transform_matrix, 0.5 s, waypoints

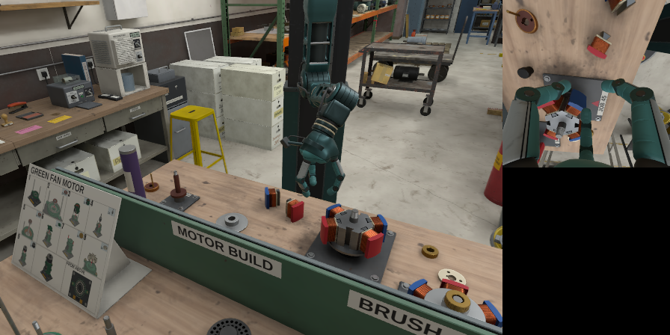R 365 16 899, 2 1 -100, -71 70 -1, 56, tips 0 -36 153, 31 18 152, -31 18 152. Base. Camera 1159 -12 1383, -87 -17 -47, -17 98 -3
matrix: -0.701 -0.713 0.021 0.365 -0.713 0.701 0.014 0.016 -0.025 -0.005 -1.000 0.899; gripper: 0.056; thumb: 0.000 -0.036 0.153; index: 0.031 0.018 0.152; middle: -0.031 0.018 0.152
base: 0.000 0.000 0.000

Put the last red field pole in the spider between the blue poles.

matrix: -0.956 -0.292 0.000 0.330 -0.292 0.956 -0.002 -0.032 0.001 -0.002 -1.000 0.852; middle: -0.032 0.018 0.152
